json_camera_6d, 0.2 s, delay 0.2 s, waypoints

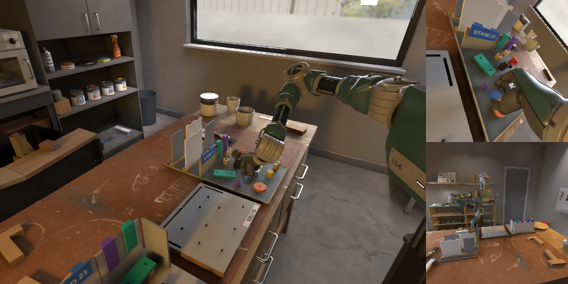R 132 138 977, -3 87 49, -22 -48 85, 19, tips 15 29 124, 24 64 126, 6 62 125, -10 41 57, -22 41 51. Base. Camera 656, 2 -87 -49
{"arm": {"position": [0.132, 0.138, 0.977], "rotation": [-0.976, 0.076, -0.205, -0.216, -0.484, 0.848], "gripper": 0.019, "thumb": [0.015, 0.029, 0.124], "index": [0.024, 0.064, 0.126], "middle": [0.006, 0.062, 0.125], "ring": [-0.010, 0.041, 0.057], "little": [-0.022, 0.041, 0.051]}, "base": [0.000, 0.000, 0.000]}

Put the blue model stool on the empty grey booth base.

{"arm": {"position": [0.112, 0.168, 0.902], "rotation": [-0.853, 0.220, -0.474, -0.520, -0.443, 0.730], "gripper": 0.004, "thumb": [0.016, 0.038, 0.122], "index": [0.023, 0.057, 0.124], "middle": [0.006, 0.060, 0.124], "ring": [-0.010, 0.042, 0.056], "little": [-0.021, 0.041, 0.051]}, "base": [-0.001, 0.000, 0.000]}
